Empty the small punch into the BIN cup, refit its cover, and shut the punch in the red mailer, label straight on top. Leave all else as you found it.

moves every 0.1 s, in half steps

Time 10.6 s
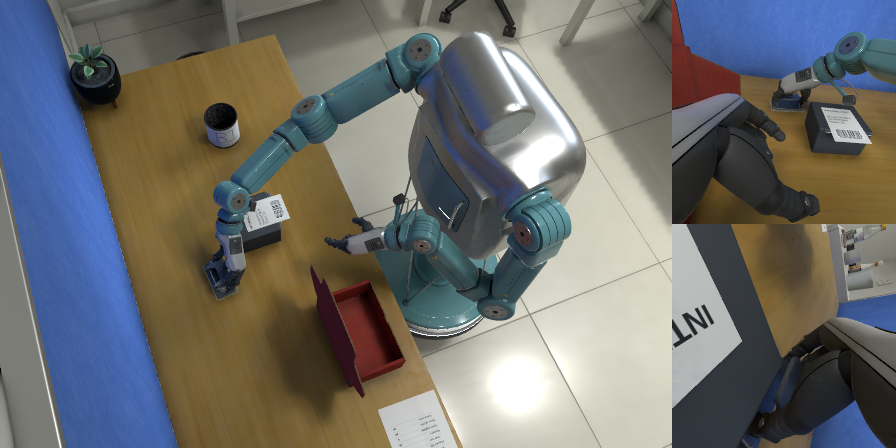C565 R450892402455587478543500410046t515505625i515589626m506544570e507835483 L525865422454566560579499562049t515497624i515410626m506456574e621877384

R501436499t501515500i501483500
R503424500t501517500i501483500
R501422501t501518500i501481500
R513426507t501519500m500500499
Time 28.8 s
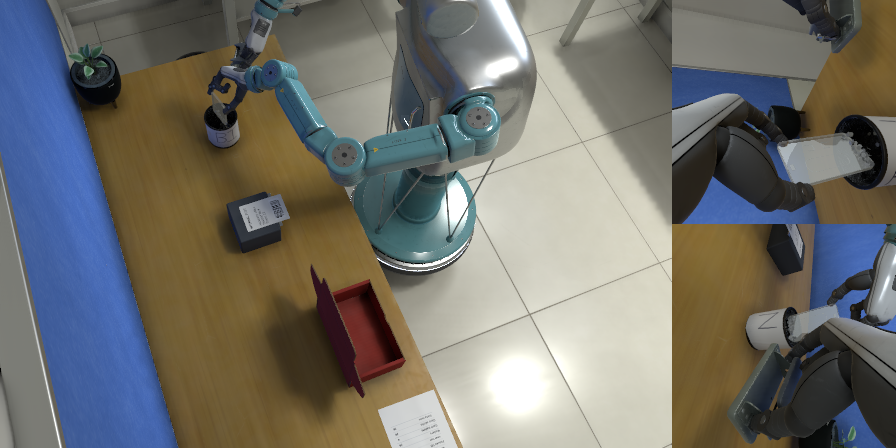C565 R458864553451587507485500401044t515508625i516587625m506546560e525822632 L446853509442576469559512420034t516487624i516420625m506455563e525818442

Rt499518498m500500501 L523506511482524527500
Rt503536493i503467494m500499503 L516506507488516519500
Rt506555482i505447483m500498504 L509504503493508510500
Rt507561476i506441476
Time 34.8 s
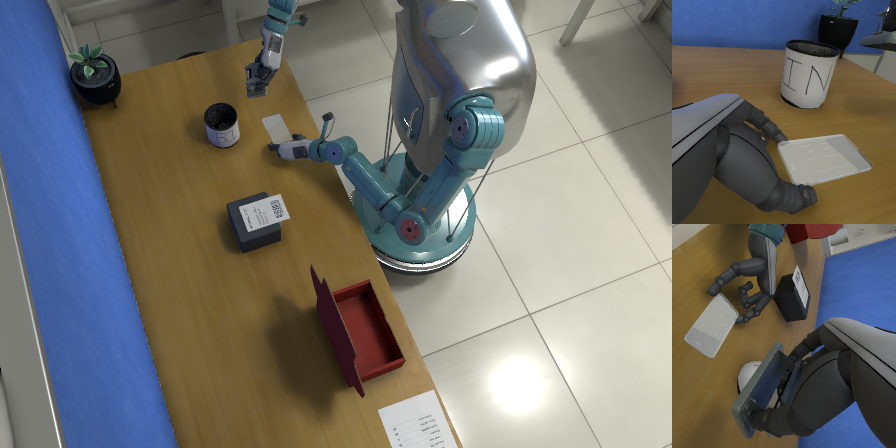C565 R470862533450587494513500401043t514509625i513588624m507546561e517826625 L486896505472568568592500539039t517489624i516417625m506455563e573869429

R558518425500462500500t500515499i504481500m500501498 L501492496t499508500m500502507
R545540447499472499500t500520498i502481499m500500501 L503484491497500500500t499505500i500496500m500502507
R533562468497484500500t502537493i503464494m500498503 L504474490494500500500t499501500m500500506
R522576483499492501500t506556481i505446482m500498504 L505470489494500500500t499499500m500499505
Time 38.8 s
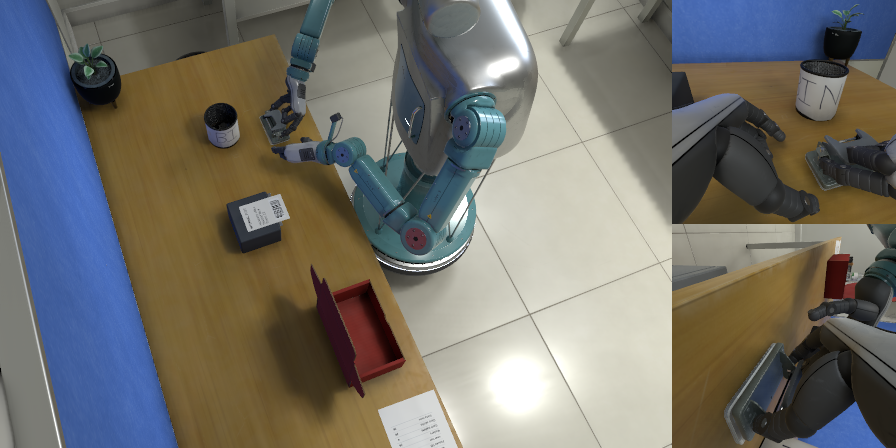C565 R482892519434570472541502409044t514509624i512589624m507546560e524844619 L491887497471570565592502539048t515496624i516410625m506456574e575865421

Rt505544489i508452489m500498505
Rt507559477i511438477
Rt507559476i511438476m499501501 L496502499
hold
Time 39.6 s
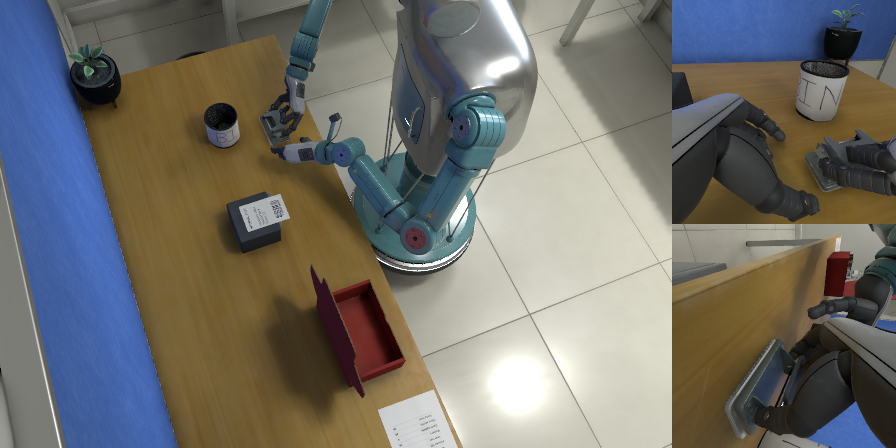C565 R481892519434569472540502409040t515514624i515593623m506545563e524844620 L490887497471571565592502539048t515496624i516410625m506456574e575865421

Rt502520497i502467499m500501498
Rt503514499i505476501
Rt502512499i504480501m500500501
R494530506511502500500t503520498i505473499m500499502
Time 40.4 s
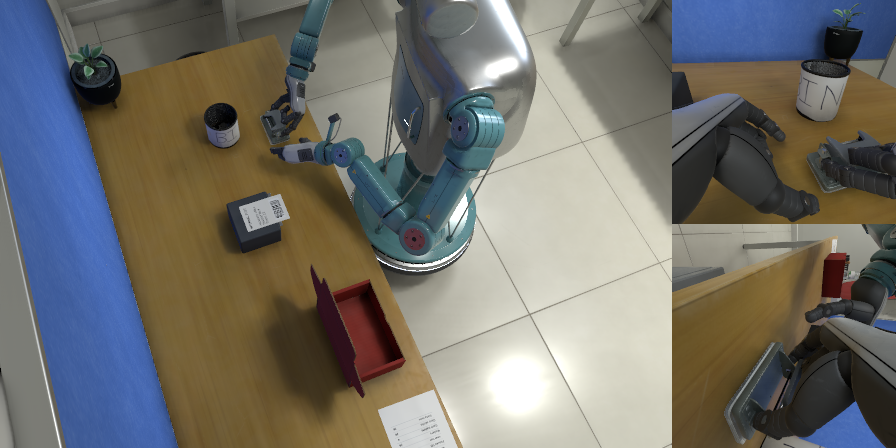C565 R482892519435571472540501408041t515511624i513590624m507545563e524844620 L490887496471571565592502539048t515496624i516410625m506456574e575865421

R501484499504506490500t505554480i509440480
R503488500503506491500t504545485i508444485m500500499
R503494500501502496500t503537490i506450490m500501498
Rt502530493i504457494m500501497
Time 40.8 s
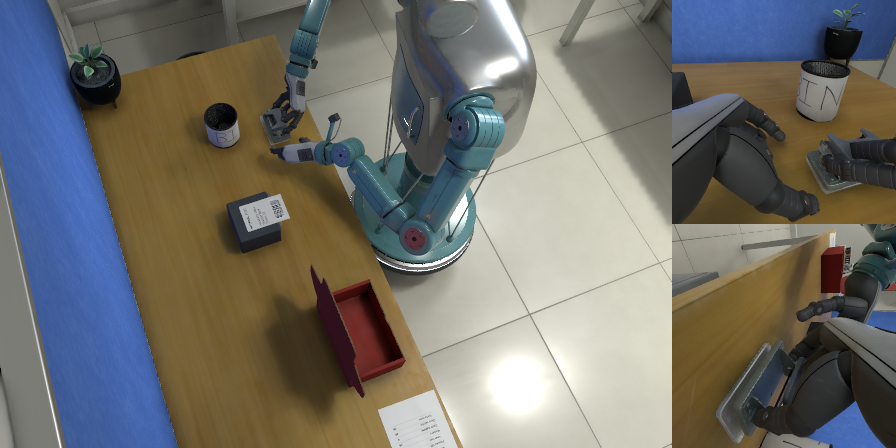C565 R482890519438575475537500407040t515513624i514592624m507545563e524843620 L490887496471571565592502539048t515496624i516410625m506456574e575865421

Rt501523496i503464497
Rt501517498i502474499m500501498
Rt500511499i502485500
Rt501517499i502483500m500499501
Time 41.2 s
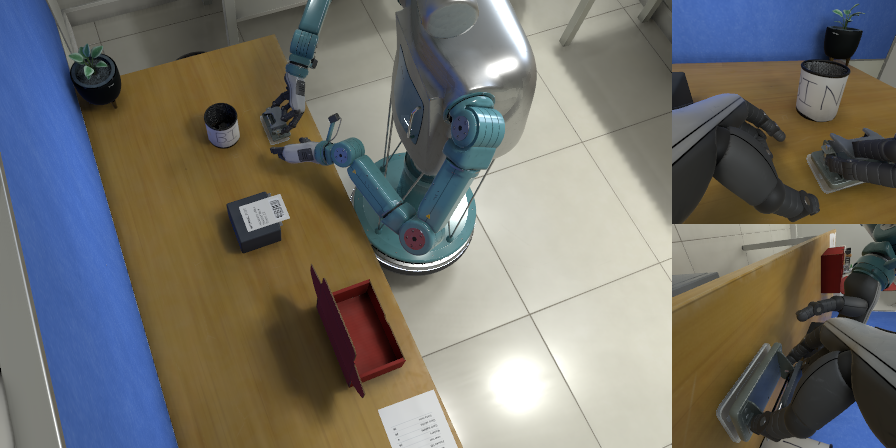C565 R482890519438575475538500407045t515507624i514587625m507547560e524843620 L490887496471571565592502539048t515496624i516410625m506456574e575865421

R501502496499504499500t502530496i503471497m500498503
R503504494499506499500t504548487i506453488m500499504
R503506494t506562475i508440476
R501506499i503440475m500500501
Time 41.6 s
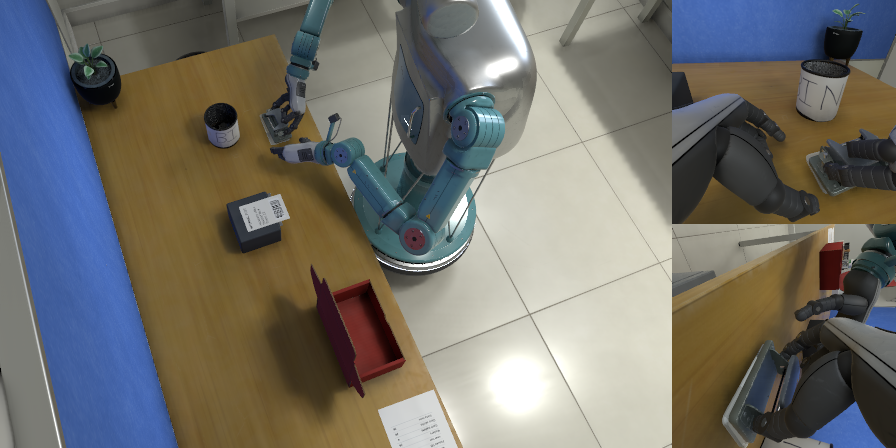C565 R483890518438575476535499406041t512510624i523587626m507545564e524844619 L490887496471571565592502539048t515496624i516410625m506456574e575865421

R497510503t511560475i500439474m500500499
R493504504t510550481i504439480
R492500506499500501500t508540487i505442486m500500498
R492500506500500503500t505532491i504448491m500501498
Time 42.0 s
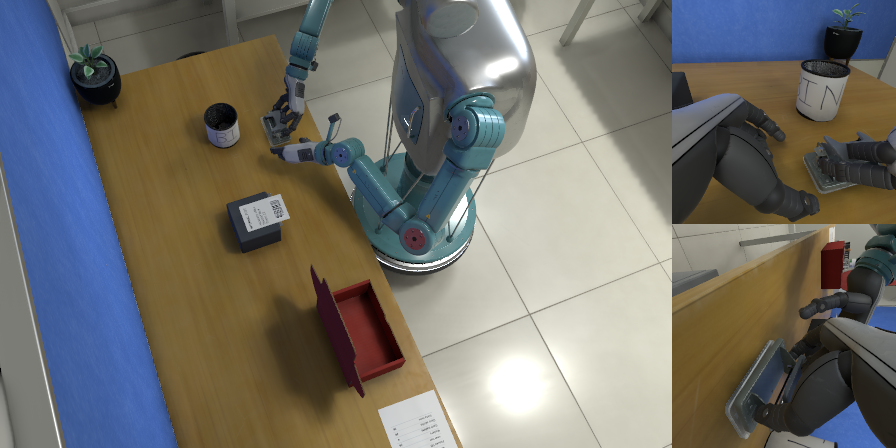C565 R482891519438575476535499406039t517516624i513594623m507545562e524844619 L490887496471571565592502539048t515496624i516410625m506456574e575865421

R494506506500500508500t502526495i505456496m500501498
R497510503502500513500t500519497i505464498m500501498
R500508503502500510500t499515499i504475500m500501498
Rt499511499i502484500
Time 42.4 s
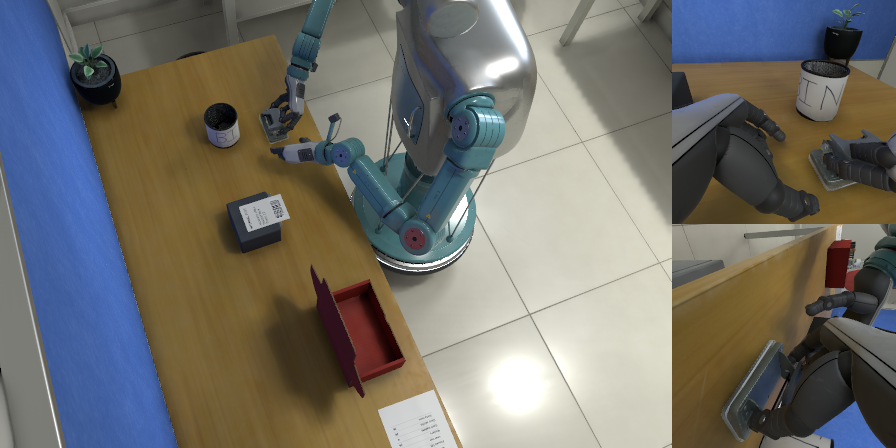C565 R481892520433571477535502406044t517508625i514588625m507546560e526845619 L490887496471571565592502539048t515496624i516410625m506456574e575865421

Rt501522498i502478499m500499502
Rt504541491i505461492m500498504
R501500499t505559478i508443480
R501502501497500503500t506562475i509440476
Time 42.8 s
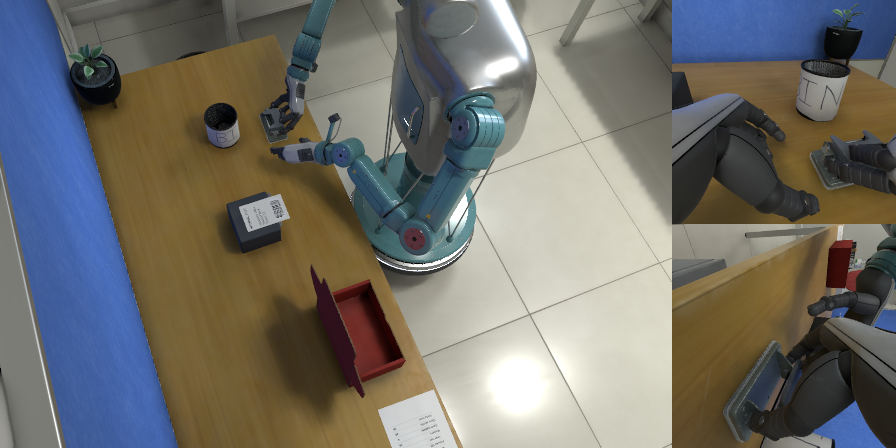C565 R481892520433570477535503406042t517509624i515587625m507545563e526846619 L490887497471571565592502539048t515496624i516410625m506456574e575865421

R501504501496500504500i508439475
R500506503499500504500t505554479i508439479
R499508501t504544485i507443485m500501499
R499512501501500501500t504536490i506448490m500501498
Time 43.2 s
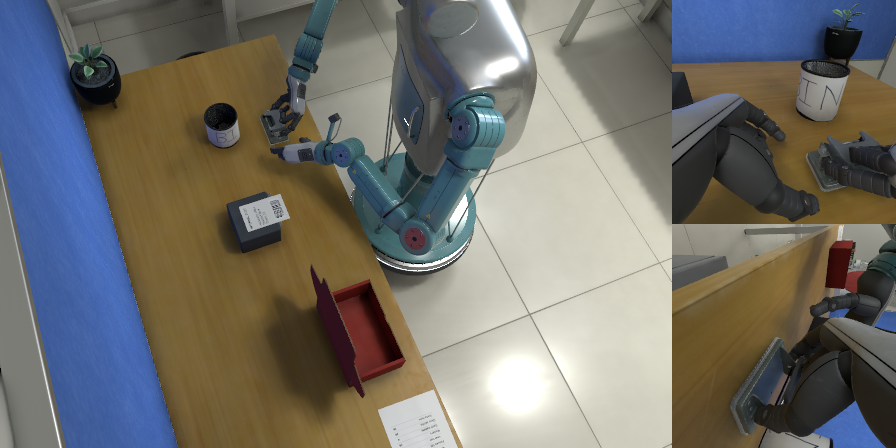C565 R481893520431568476535502406039t516515624i514593623m507545563e527846620 L490887496471571565592502539048t515496624i516410625m506456574e575865421

R496518504503500500500t503529494i504455494m500501497
R496524507507500498500t502521496i502463497
R493528510510502498500t503515498i502471499m500501498
R492528512t504509500i502481501
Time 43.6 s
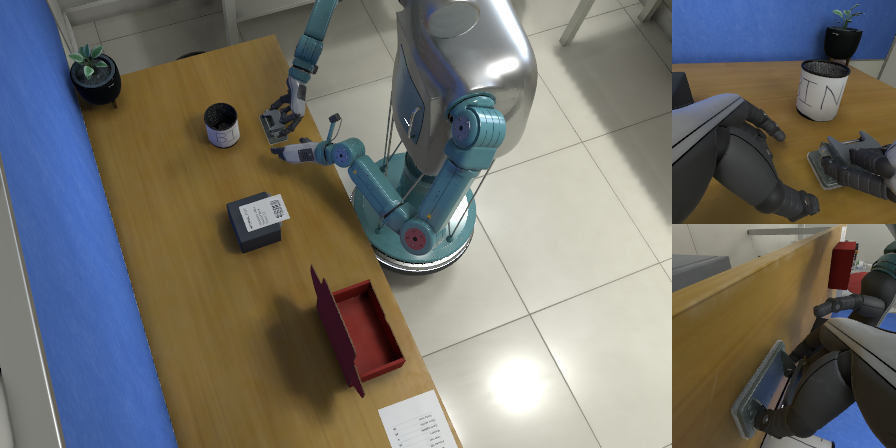C565 R481893520430568476535504407042t514511624i512591624m507546560e527847619 L490887496471570565592502539048t515496624i516410625m506456574e575865421

Rt502509500i504482501m500500501
R492528512t502518498i504473499m500499503
Rt504534493i507458494m499498504
Rt507552481i510441481
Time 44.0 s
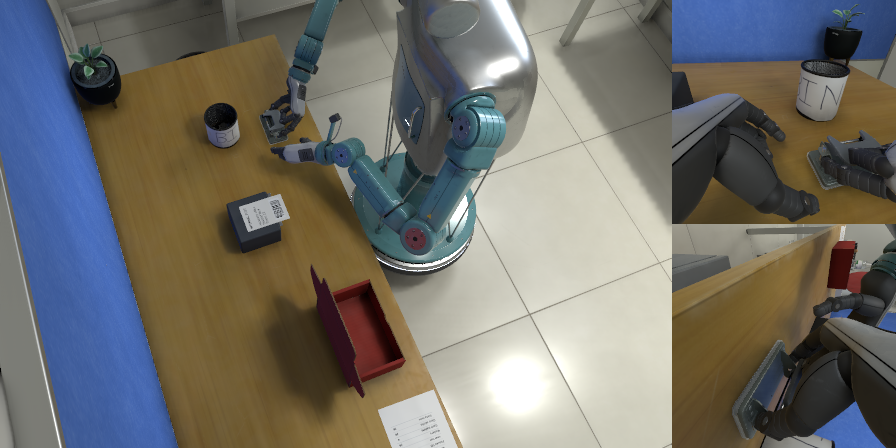C565 R481894520430568476535503406042t513511624i512591624m507545562e527847620 L490887496471570565592502539048t515496624i516410625m506456574e575865421

Rt508557476i511436476
Rt508557476m500501500
Rt508552479i511437480
Rt507544485i509442487
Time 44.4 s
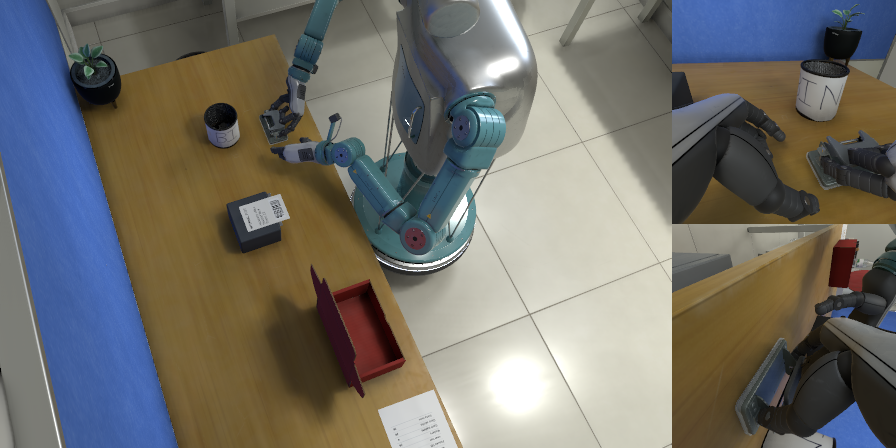C565 R480894521430568477535504406039t512516624i512595622m506545563e528847620 L490887497471571565592502539048t515496624i516410625m506456574e575865421

Rt506537489i508447491m500500498
R496522504t505529493i507454495m500501497 L501488501
R497516503t505522496i506462498 L509468503
R500500500t504515498i505470500m500501498 L517442502
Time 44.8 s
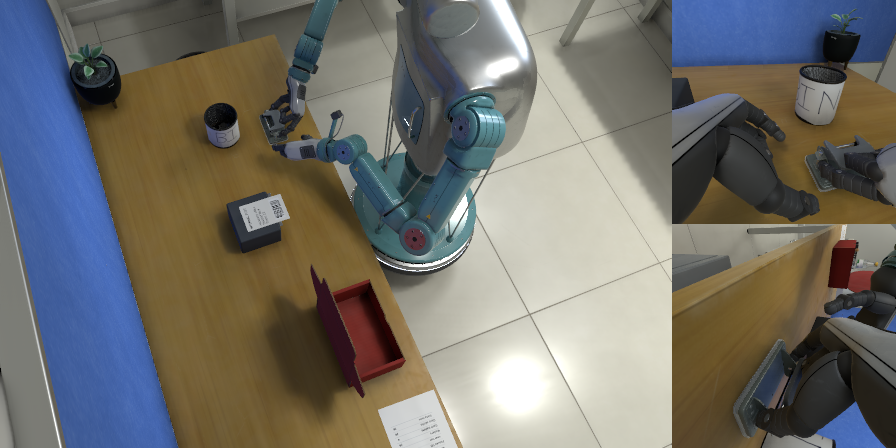C565 R481893520431568477535504406041t514513624i512592623m507546560e527847620 L491882497471570565592502539048t515496624i516410625m506456574e575865420

R500482497t503508500i504480502 L524420501e481484488
R501454496t500507499i503484501m500500501 L524422495497504503500
R501426493t499522497i502478499m500499503 L520440488492512509500
R497416483500500497500t501542490i503461492m500498504 L515458481488520513500
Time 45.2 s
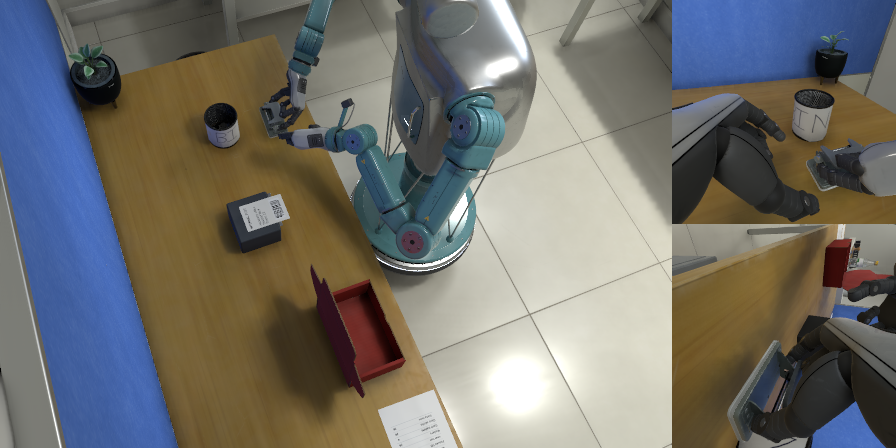C565 R481882519431569479534506406043t515508624i515588625m507546562e525844620 L496867495472572563594508533048t515496624i516410625m506456574e572861416

R491416466498500493500t505559478i507443480 L511470474485524519500
R489418448500500492500t507562474i508440476 L508476472483526520500
R490422438500500489500t507560475i509440477 L506480470483526520500
R489436445500502489500t506553480i508440480m500501499 L506484470483528520500
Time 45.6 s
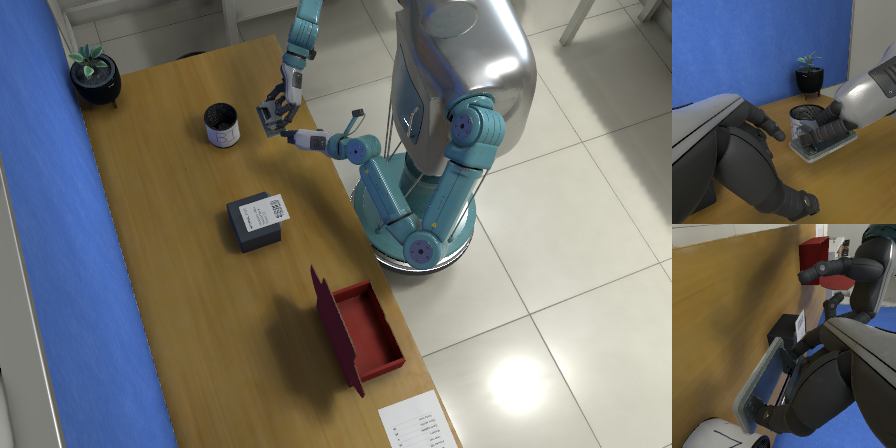C565 R479865508436574479535503406039t515516624i515594623m507545564e514841610 L498862489472576559596525513048t515496624i516410625m506456574e574853405

R492456462498502493500t504542486i506442486m500501498 L505488469483528520500
R497476480498500496500t503535490i505448491 L503488467483526520500
R498492493t502528494i504456495m500501497 L503490467483526520500
Rt501521496i503464498 L505492469483526520500
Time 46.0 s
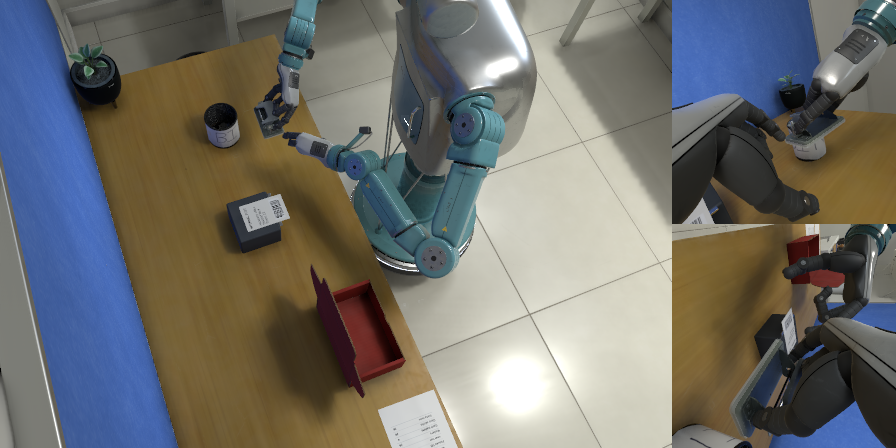C565 R478861504438576479534501406042t515511625i514589624m507546561e510840604 L499860482472579555591540490048t515496624i516410625m506456574e578842395

R500500500t500516498i503475500m500501498 L503490467483526520500
Rt500511499i502486500 L503490467483528520500
Rt500519498i501482499m500499502 L503492467483528520500
Rt502535493i502467495m500498504 L506492467483526520500
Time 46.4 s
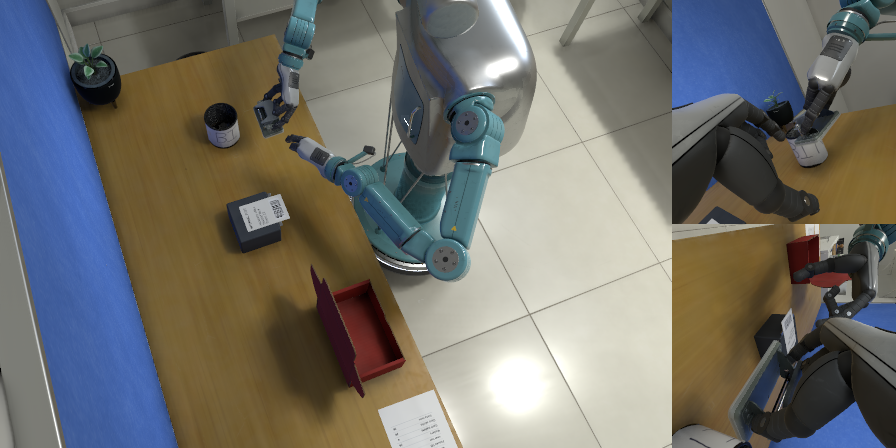C565 R478861504438576479534501406044t515508624i514588625m507546561e510840604 L500858475470581551580550466048t515496624i516410625m506456574e581830388

Rt505553483i506449485 L506490467483526520500
Rt507562474i509440477 L504492473485524516500
Rt507561475 L501494479489518512500
Rt505556479i510441480m500500499 L502496483490516510500
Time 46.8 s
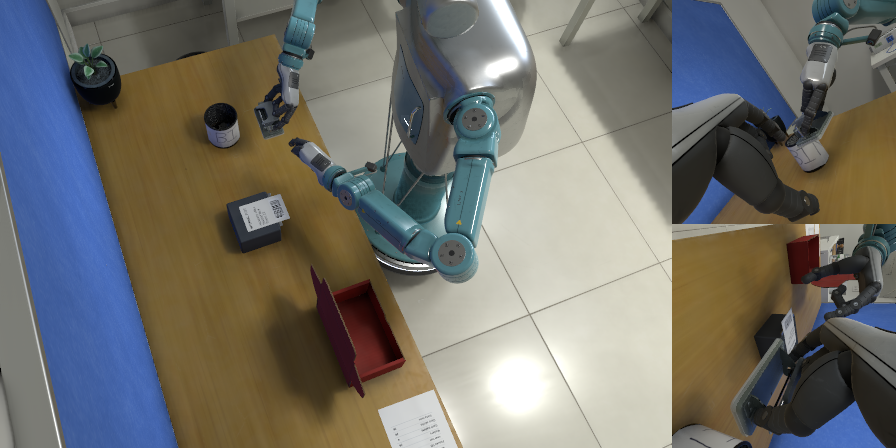C565 R478861504438576479534501406039t516515624i513593623m507545564e510840604 L501857469469582548567555450048t515496624i516410625m506456574e581817384

Rt504546484i508443485 L504496484490514510500
Rt502537489i506448490m500501498 L502496483490514510500
Rt501530493i505455494m500501497 L502496483490514510500e472414506
Rt500523495i506463497 L501494479489514512500e482430507
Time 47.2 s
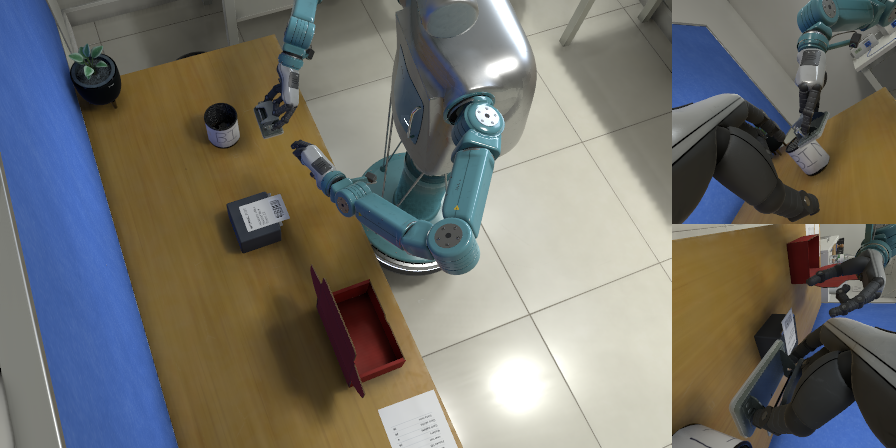C565 R478861504438576479534501406042t516511625i512590624m507546561e510840604 L501855465466582545556556440048t515496624i516410625m506456574e577800384

Rt499517498i505473500m500501498 L505496477489516512500e490448507
Rt498512499i502485500m500501498 L505494472486522514500e497454506
Rt499515499i501485500m500501500 L505492469482526519500
Rt501529496i502475498m500499503 L505494469482526519500e503472503
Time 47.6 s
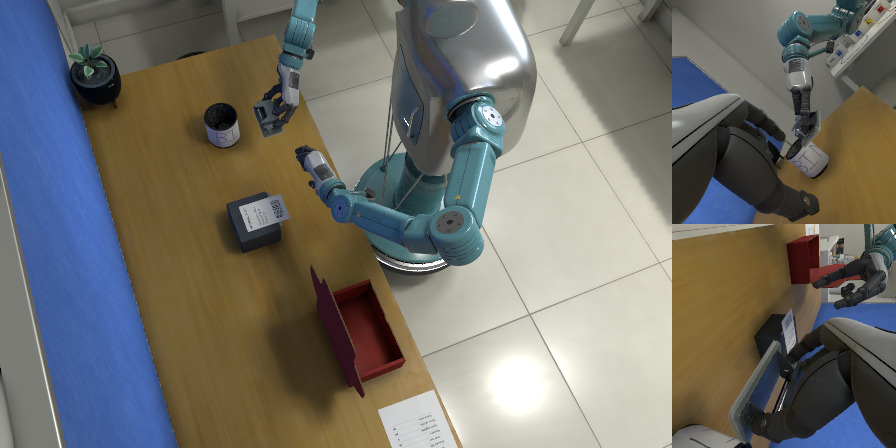C565 R478861504438576479534501406044t514508624i515588625m507546560e510840604 L502854459463583542538555426048t515496624i516410625m506456574e576790385

Rt504547488i504457491m500498504 L505492469483526520500e508488500
Rt507562474i507441477 L505492466483526520500e514492497
Rt507562474i508440476 L505492466482528519500e511498497
Rt507559476i508440478 L505492466482528519500e513504495
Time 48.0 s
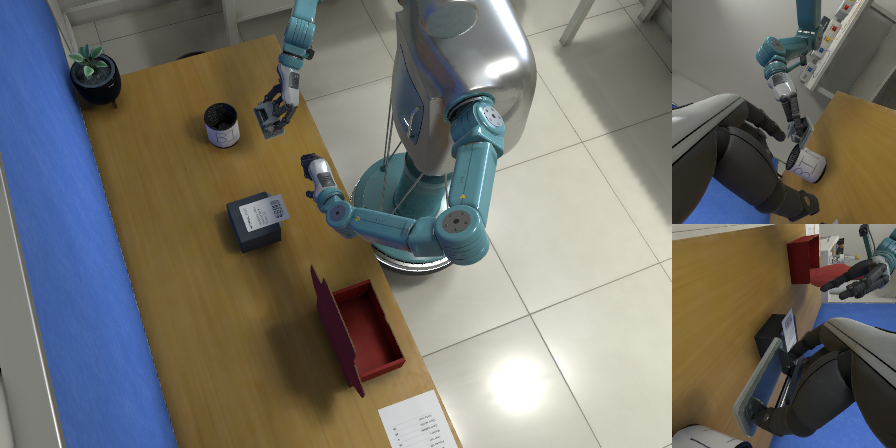C565 R478861504438576479534501406039t513516624i515594623m507544563e510840604 L503852451459582540514549414048t515496624i516410625m506456574e578788385

Rt506550481i506439481m500501500 L505492466482526522500e514510494
Rt505540487i505443487m500501499 L506492467482526522500e514510494
Rt505532491i504449492m500501498 L505492469483526520500e511512494
Rt504525495i501457496m500501497 L503492467483526520500e507510496
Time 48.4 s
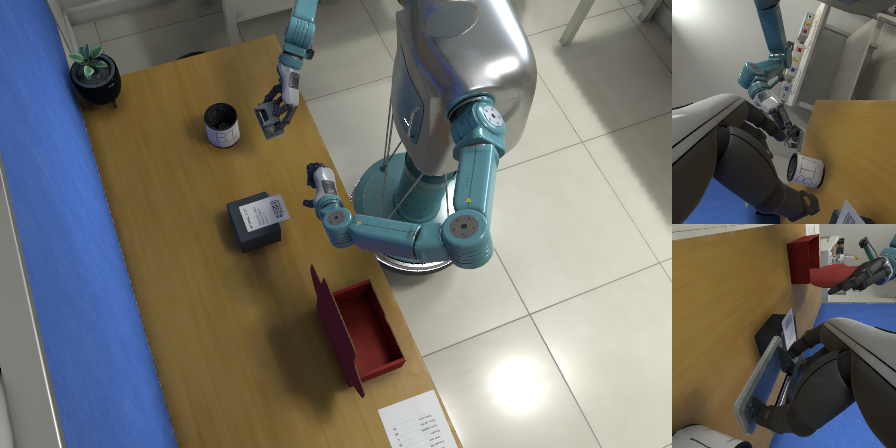C565 R478861504438576479534501406040t514514624i517592624m507546562e510840604 L504850444454580538489537408048t515496624i516410625m506456574e582790384

Rt503519497i499465498 L504492470483524517500e507508496
Rt503515498i499478499m500501498 L504494479488518513500e503506497
Rt502512499i501486500 L501498487493510507500e503504497
Rt501524497i502478499m500499502 L500498494e500502497
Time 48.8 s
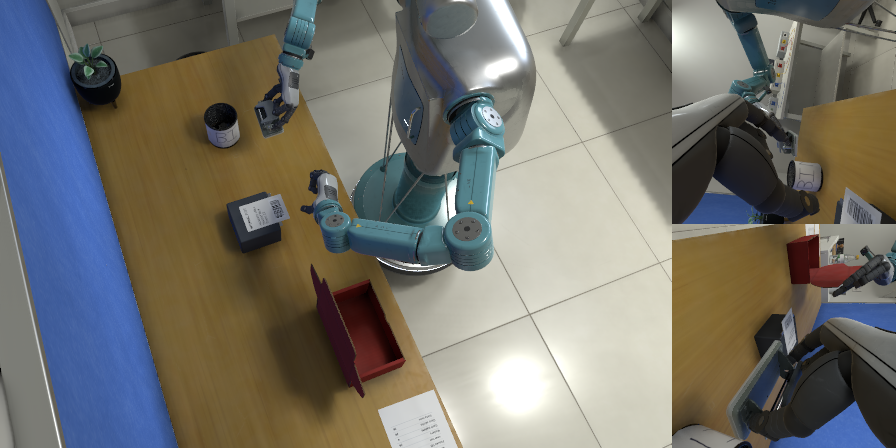C565 R478861504438576479534501406044t517508624i514588625m507547559e509840604 L504849440451579537476529407048t515496624i516410625m506456574e583792383

Rt501541491i504462494m500498504
Rt504558478i507445481
Rt505562474i509440477
Rt505561475
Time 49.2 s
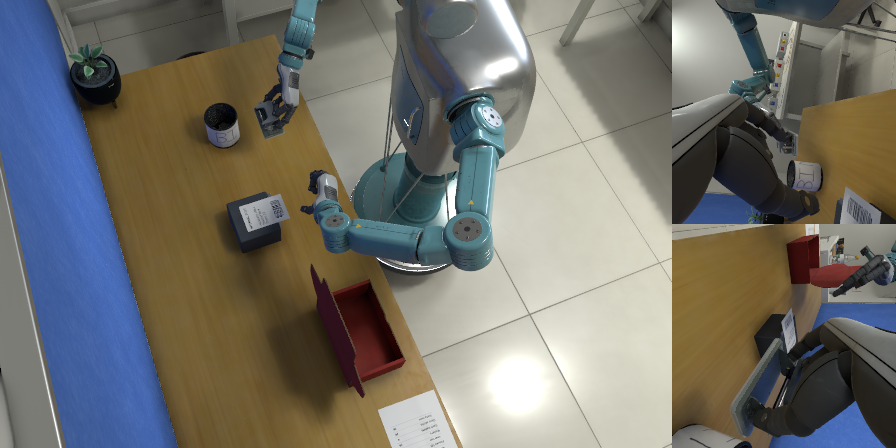C565 R478861504438576479534501406039t515514624i514593624m507545563e509840604 L504849440451579537476529407048t515496624i516410625m506456574e583792383

Rt505553480i507440480m500500499
Rt504543485i507443486m500501499 L504500501
Rt503535490i506448491m500501498
Rt501528494i504456495m500501497 L501498501
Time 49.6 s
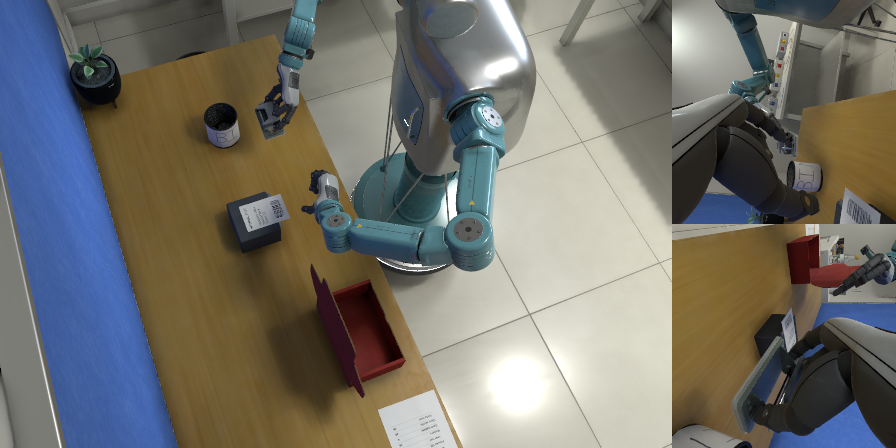C565 R478861504438576479534501406040t516514625i517593624m507546562e509840604 L505849440451579537476529407048t515496624i516410625m506456574e583792383

Rt500521496i502463497
Rt500516498i499474499m500501498
Rt501511499i501486500m500501498
Rt501509500i501489501m499500500 Lt500501500i500499500m500500502
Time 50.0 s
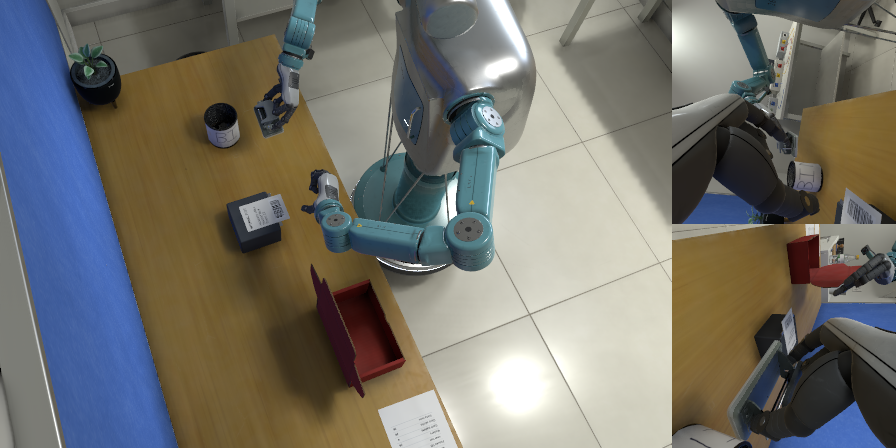C565 R478861504438576479534501406045t516508625i514588625m507546559e509840604 L505849440451579537476529407048t515496624i516410625m506456574e583792383

Rm500499502 Lt500505501i501494501m499498516
Rm500499503 Lt500511500i503489500m498485537
Lt500513499i505488499m498453546
Lt500510498i504491498m499443532
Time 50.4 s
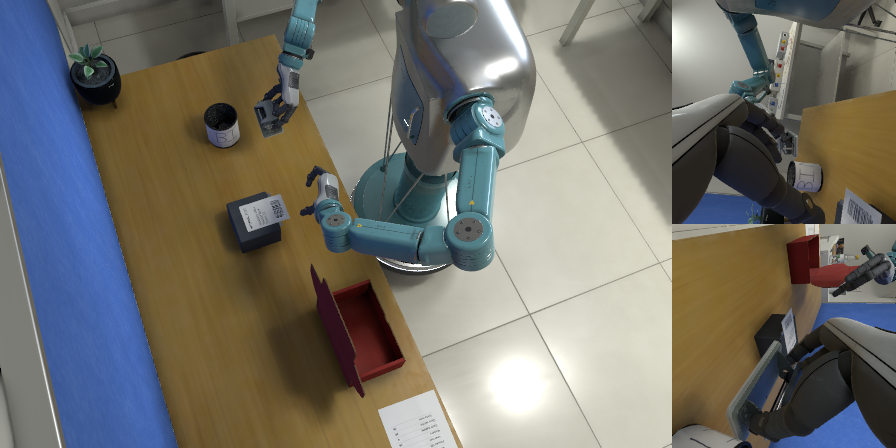C565 R478861504438576479534501406045t516507625i514588625m506545562e509840604 L505849440451579537476529407082t515509624i520397625m504427621e583792383

Lm500463512
Lm500478500
hold
Rt499514499i501489500m500500501
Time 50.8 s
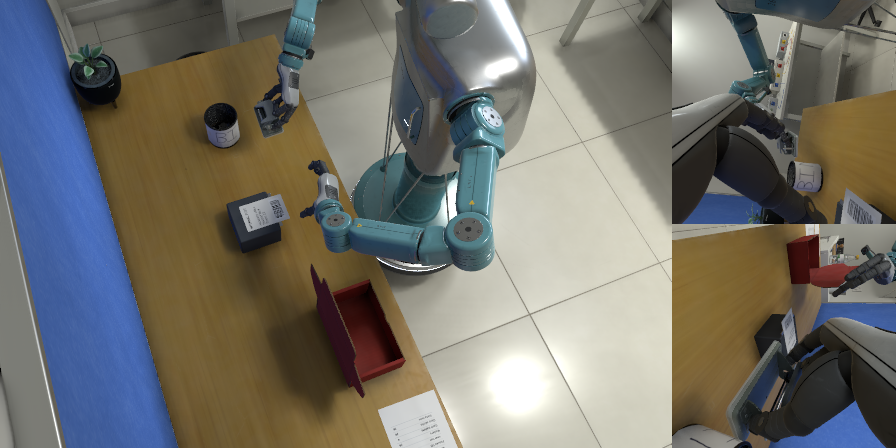C565 R478861504438576479534501406045t516507625i514588625m506545562e509840604 L505849440451579537476529407096t515512623i521397625m504395625e583792383

Rt499532495i502474497m500499503 B499503500
Rt502552485i505454488 B497509501
Rt506563474i508441477 B495517501
Ri510440476m500500499 B492525502
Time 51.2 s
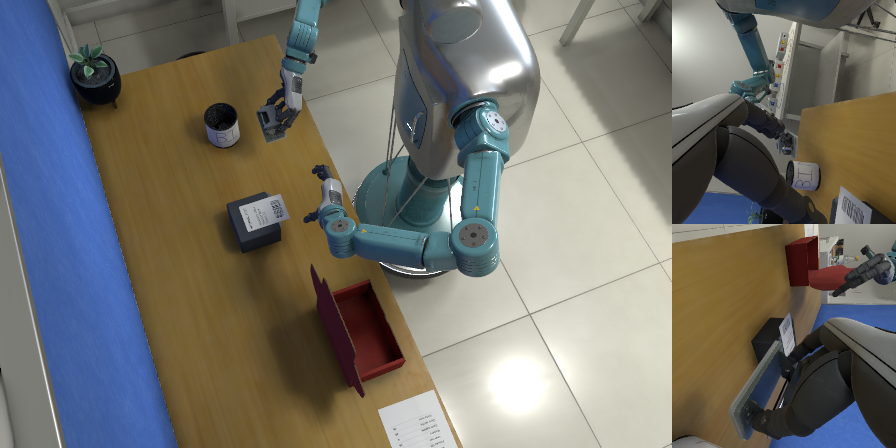C565 R481861499438576478535501406040t515512624i513590624m506544565e511840601 L508849435451579537476529407096t515512623i521397625m504394625e586792380

Rt506560475i510440477 B490532502
Rt505551480i509439481m500501498 B488539503
Rt503541486i507443487m500501498 B486545503
Rt502534491i506450492m500501497 B484551504
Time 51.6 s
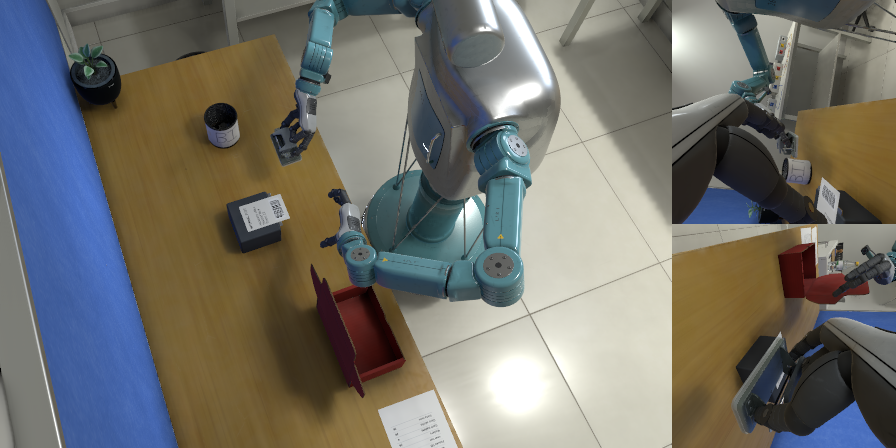C565 R491861482439576478535501406039t516516624i515594623m507546563e520840585 L518849418451579536477529407096t515512623i521397625m504394625e596792364

Rt500527494i504457495 B482555504
Rt500520497i501465498m500501497 B481559504
Rt501516498i501477500 B480562504
Rt500511499i501487500 B480564504
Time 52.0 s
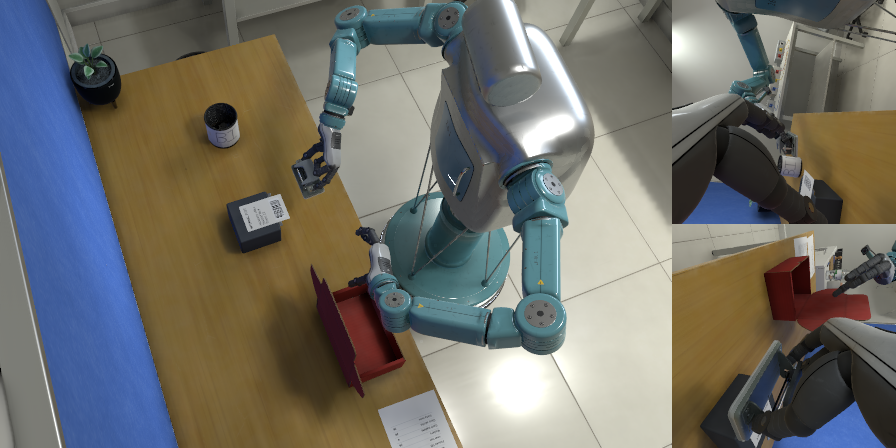C565 R507861456439576477537501407044t515508625i514588625m507546559e534840560 L535849393450579536479529407096t515512623i521397625m504394625e613792341

Rt501521498i502482500m500499502 B480565505
Rt502538492i503464494m500498504 B479565505
Rt506557480i507446483 B479564505
Rt507562474i508440477 B480562504
